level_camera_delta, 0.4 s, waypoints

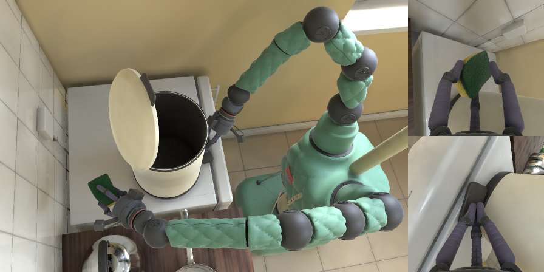R 109 1206 463, -41 70 -58, 5 -62 -78, 5. L -212 1058 247, -70 49 53, -35 -87 34, 55. Camera 1236, 8 92 39, 100 -8 0

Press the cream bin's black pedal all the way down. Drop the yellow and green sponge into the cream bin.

R498507499501500500502 L565432447496495499498
